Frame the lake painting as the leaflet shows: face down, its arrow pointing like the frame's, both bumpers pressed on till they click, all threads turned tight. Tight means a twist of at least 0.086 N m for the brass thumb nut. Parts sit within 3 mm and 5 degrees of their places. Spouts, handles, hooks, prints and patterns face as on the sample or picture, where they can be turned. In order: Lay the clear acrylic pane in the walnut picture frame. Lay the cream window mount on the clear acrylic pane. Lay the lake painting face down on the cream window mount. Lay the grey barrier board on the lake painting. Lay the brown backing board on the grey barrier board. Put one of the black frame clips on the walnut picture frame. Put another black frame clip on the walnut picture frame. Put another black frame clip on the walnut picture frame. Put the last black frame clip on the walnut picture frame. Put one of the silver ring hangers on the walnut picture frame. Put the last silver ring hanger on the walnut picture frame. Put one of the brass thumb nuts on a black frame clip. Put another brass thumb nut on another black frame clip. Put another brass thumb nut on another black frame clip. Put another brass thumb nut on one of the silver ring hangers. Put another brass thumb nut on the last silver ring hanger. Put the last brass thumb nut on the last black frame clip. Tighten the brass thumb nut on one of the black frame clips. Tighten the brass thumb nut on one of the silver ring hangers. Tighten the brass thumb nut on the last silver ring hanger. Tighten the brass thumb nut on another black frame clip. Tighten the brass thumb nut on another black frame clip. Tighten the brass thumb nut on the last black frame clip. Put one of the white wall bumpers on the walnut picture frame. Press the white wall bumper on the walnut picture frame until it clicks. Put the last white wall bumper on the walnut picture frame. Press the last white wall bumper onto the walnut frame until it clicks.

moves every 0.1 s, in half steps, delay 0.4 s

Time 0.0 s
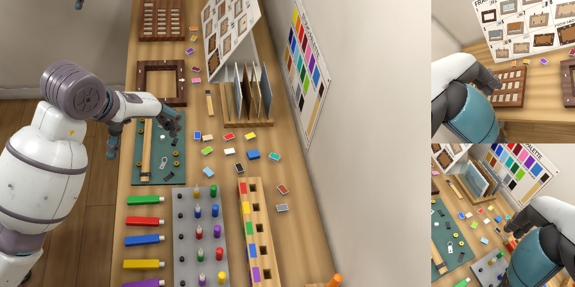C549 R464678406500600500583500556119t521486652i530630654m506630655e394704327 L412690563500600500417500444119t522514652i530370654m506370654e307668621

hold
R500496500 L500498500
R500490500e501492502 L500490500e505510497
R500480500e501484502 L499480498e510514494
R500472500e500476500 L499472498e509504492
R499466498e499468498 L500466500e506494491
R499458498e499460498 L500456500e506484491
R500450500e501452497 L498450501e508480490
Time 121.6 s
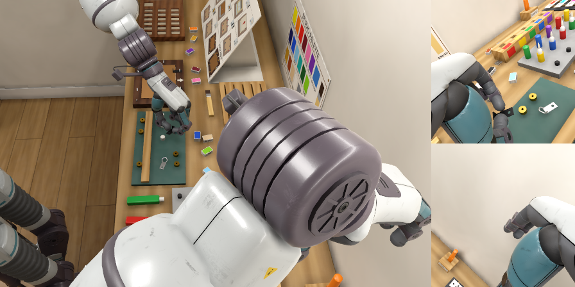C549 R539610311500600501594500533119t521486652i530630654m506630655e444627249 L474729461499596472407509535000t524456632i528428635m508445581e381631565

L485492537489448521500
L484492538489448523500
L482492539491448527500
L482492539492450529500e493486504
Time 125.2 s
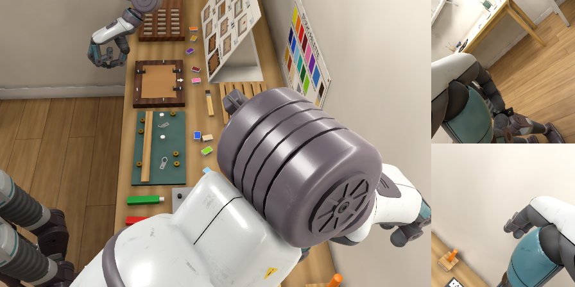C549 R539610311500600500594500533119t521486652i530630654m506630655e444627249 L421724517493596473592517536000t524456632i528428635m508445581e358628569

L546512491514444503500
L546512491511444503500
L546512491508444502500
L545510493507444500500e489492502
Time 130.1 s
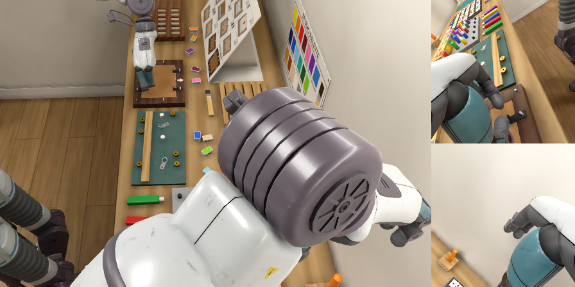C549 R539610311500600500594500533119t521486652i530630654m506630655e444626249 L450735512501600495481505598004t524459633i527424635m508446593e354630569

L516482441501548502500e572514491
L516482434501554502500e584514488
L515482430501558502500
L514488428499558503500
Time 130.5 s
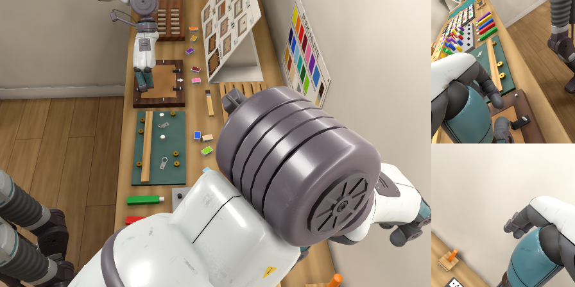C549 R539610311500600500594500533119t521486652i530630654m506630655e444626249 L450733506501600495496505600006t524461633i527423635m508446593e360632568

L519488427500558500500
L516492427501558502500
L514494428501558502500
L516496427501556502500
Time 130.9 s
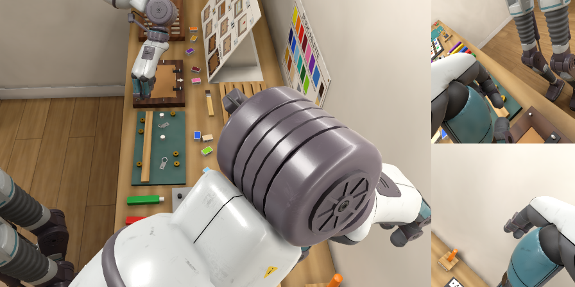C549 R539610311500600500594500533119t521486652i530630654m506630655e444626249 L453729492499600495536505593006t524461633i527422635m508446593e379636564

L516500427501556502500
L516502427500558500500e601510443
L514504428500558500500
L514504428502556499500
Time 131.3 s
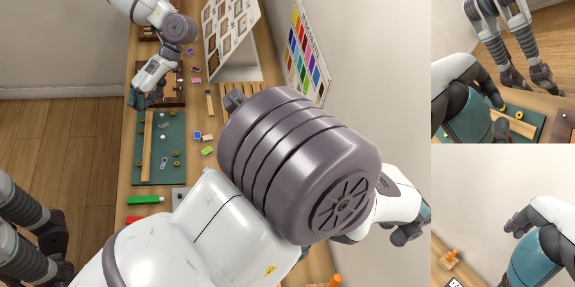C549 R539610311500600500594500533119t521486652i530630654m506630655e444626249 L456728477497600496573505569006t524461633i527422635m508446593e400641555

L514508428501556502500
L517510428501558502500
L517514428502558499500
L515516430502556499500e578502417
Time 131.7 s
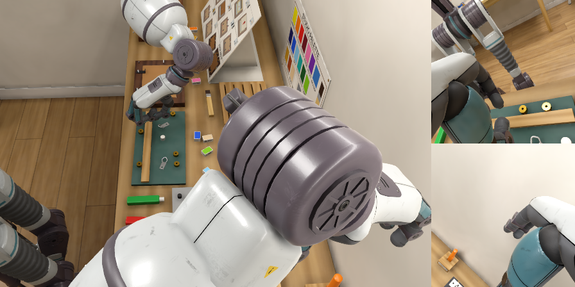C549 R539610311500600500594500533119t521486652i530630654m506630655e444626249 L460728461495600498595505531006t524461633i527422635m508446593e421643542

L515518432502554499500e582478416
L514520439500550500500e575474419
L511522453500540500500e552486433
L508524467499528498500e537488449
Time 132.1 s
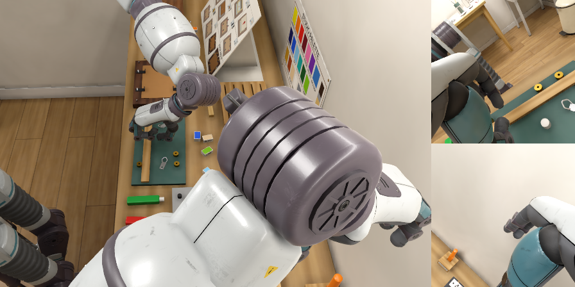C549 R539610311500600500594500533119t521486652i530630654m506630655e444626249 L463731446495600500599505488007t524461633i527422635m508446593e439645524

L506518482499516498500e527482467
L503510493e517482482
L499506498500502500500
hold
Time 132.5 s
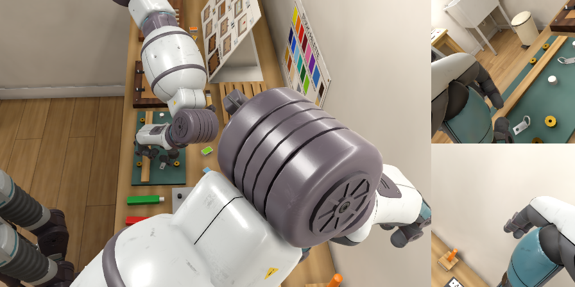C549 R539610310500600500594500533119t521486652i530630654m506630655e444626249 L466736434495600502589506455007t524461633i527422635m508446593e451641508

hold
hold
L501500502
L504504510
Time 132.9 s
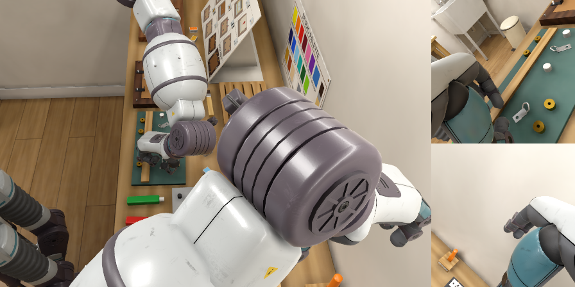C549 R539610311500600500594500533119t521486652i530630654m506630655e444626249 L466738432495600503587505450007t524461633i527422635m508446593e454639506

L506508517
L509512523
L509514523
L505516516
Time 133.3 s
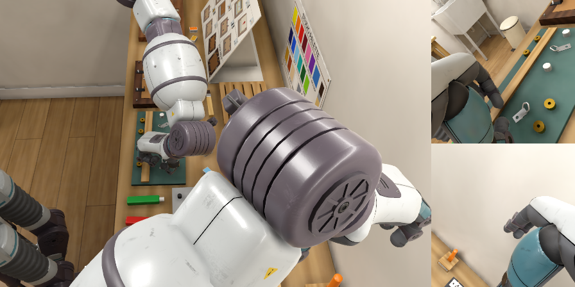C549 R539610311500600500594500533119t521486652i530630654m506630655e444626249 L466738433495600503587505450007t524461633i527422635m508446593e453639506

L501520506
L501520502
L500518500
L500510500
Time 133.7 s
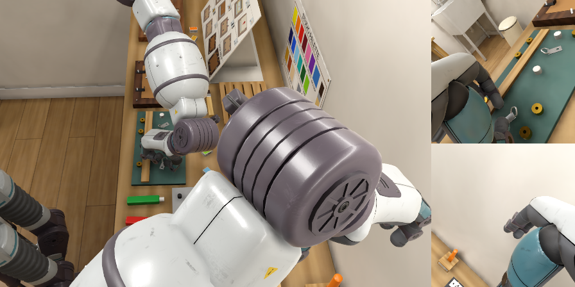C549 R539610311500600500594500533119t521486652i530630654m506630655e444626249 L468741437495600502587505450007t524461633i527422635m508446593e452640508

Lt500500501
hold
hold
Lt500497501i500503501
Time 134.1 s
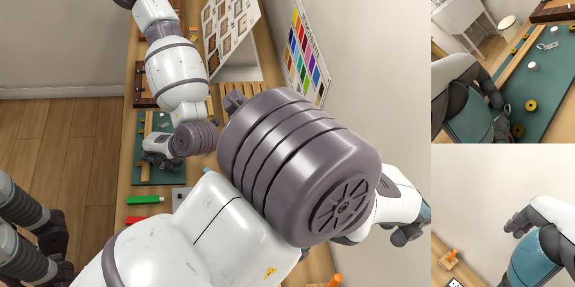C549 R539610311500600500594500533119t521486652i530630654m506630655e444626249 L468744438495600503587506450006t524461633i527422635m508446593e452641507

L500502500t500496501i500504501
hold
L498500501t500497500i500505500
Lt500497500i501505500
L500502500t500497500i501505500
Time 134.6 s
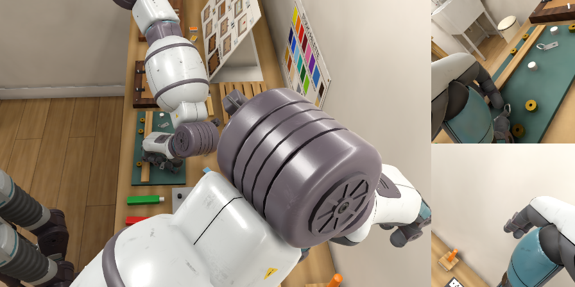C549 R539610311500600500594500533119t521486652i530630654m506630655e444626249 L468744437495600503587506450003t524459633i527424635m508446593e452641507

Lt500501500i500501500
Lt500499498i500502498m500500499
L500502500t500498498i500503498m500501496
Lt501497498
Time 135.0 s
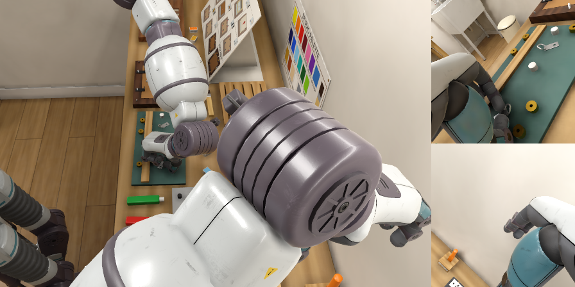C549 R539610311500600500594500533119t521486652i530630654m506630655e444626249 L468744438495600503587505450000t524456634i527428636m508446593e452641508

Lt501496499i501504499m500500496
Lm500500496
Lm500500496
hold
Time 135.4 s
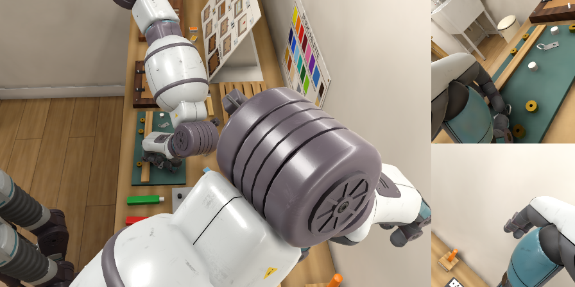C549 R539610311500600500594500533119t521486652i530630654m506630655e444626249 L468744438495600502587505450000t524457633i527429635m509447590e452641508

Lm500500496
L500498500
L500496500
L500490500m500499498
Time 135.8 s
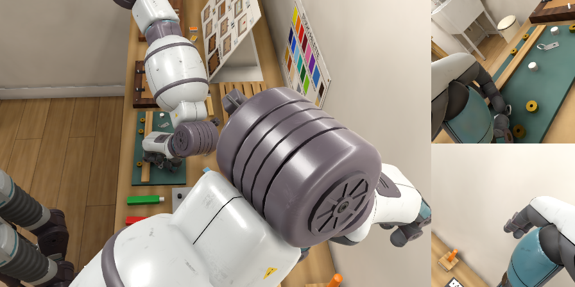C549 R539610311500600500594500533119t521486652i530630654m506630655e444626249 L468744438495600502587505450000t524457633i527429636m509446585e452641508

L501480502
L504472514500504500500
L509468534498508501500
L511468556498516504500
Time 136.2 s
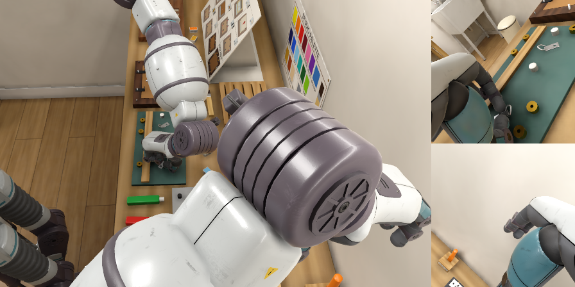C549 R539610311500600500594500533119t521486652i530630654m506630655e444626249 L468743438495600502587505450000t524457633i528429636m509446582e452640508

L514468580494522506500
L513474598494526509500
L508478605492528510500
L503482608492530510500
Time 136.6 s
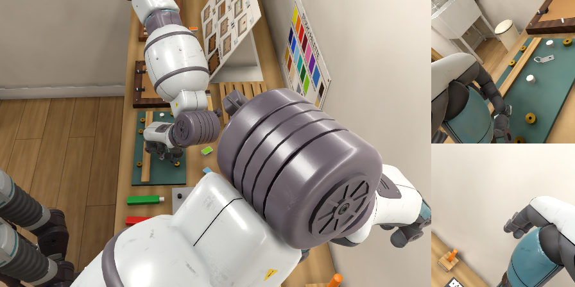C549 R539610310500600500594500533119t521486652i530630654m506630655e444627249 L470736444495600502583506445000t524457633i528429636m509445581e451635513

L500484608493530507500
L496488608493528504500e455456561
L492492608496528500500
L489494608500530496500
